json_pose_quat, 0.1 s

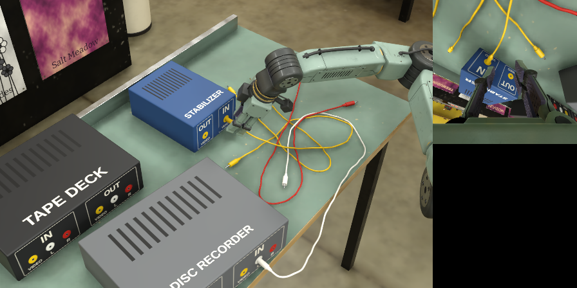R 742 -119 96, 47 -11 -88, -28 92 -26, 40. Base. Camera 322 845 1038, 32 -64 -70, -90 -44 -1
{"arm": {"position": [0.742, -0.119, 0.096], "rotation": [0.229, -0.169, 0.954, -0.097], "gripper": 0.040}, "base": [0.000, 0.000, 0.000]}

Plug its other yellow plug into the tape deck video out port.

{"arm": {"position": [0.733, -0.105, 0.097], "rotation": [0.226, -0.243, 0.937, -0.109]}}
